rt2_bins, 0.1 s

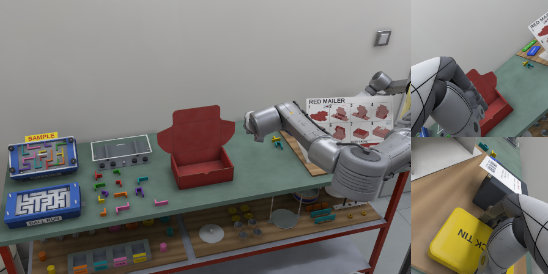R 311 -734 29, 0 0 -100, 78 63 0, 104, tips 8 -20 129, 25 104 137, 6 103 136, -11 103 131. L 558 256 435, 13 -22 -97, -48 84 -26, 0, tips 22 -47 87, 19 -52 134, 7 -47 80, -11 -43 71. Base. Camera 206 1419 1274, 34 -75 -57, -90 -43 1

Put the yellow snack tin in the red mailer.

0 128 128 128 128 128 128 0 128 131 129 128 125 128 128 126 128 128 126 128 128 128 128 128 128 128 255 128 128 128 128 128 128 128 128 128 128 128 128 128 128 128
